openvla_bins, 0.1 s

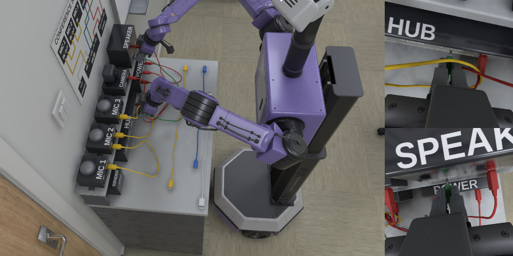R -223 -301 1470, -48 41 78, 9 -86 50, 10. L -211 -59 1444, -48 40 78, 9 -86 50, 10. Base. Camera 1271, -1 -51 -86

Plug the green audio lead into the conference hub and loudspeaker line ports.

125 129 129 128 128 128 0 125 128 129 128 128 128 0 128 128 128
